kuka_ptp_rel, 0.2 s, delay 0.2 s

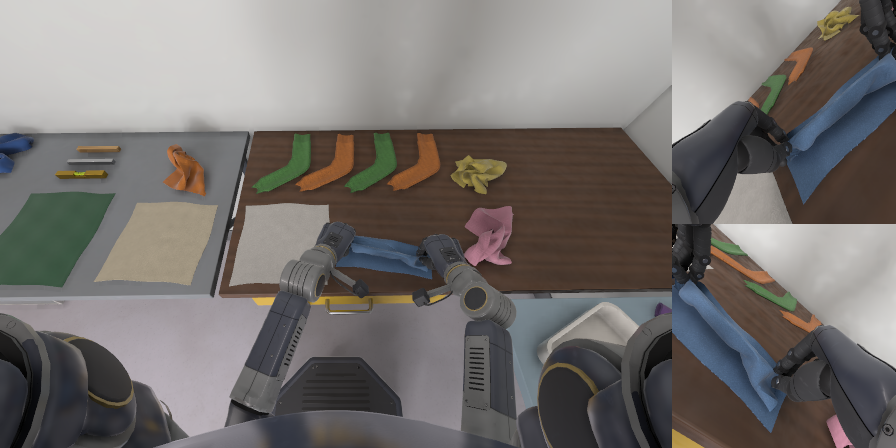R joints 12 -23 5 112 35 -40 -41, 410 -223 835, 34 5 -94, 93 14 34, 0, tips 16 39 125, 22 51 126, 6 51 126, -13 47 122, -28 49 109. L joints 46 -17 -67 99 -8 -36 -10, 439 -29 833, 31 -14 -94, -85 40 -34, 0, tips 18 -54 121, 17 -63 126, 4 -40 121, -13 -47 122, -28 -50 109. Torso joints 622. Base. Head 0 57. Camera 101 -1 1470, 54 0 -84, 0 -100 0

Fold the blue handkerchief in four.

R: PTP_REL {A1 0.02, A2 0.34, A3 -0.31, A4 0.24, A5 -0.37, A6 0.28, A7 0.25}
L: PTP_REL {A1 2.38, A2 -0.91, A3 -1.40, A4 0.16, A5 0.52, A6 0.01, A7 -2.12}
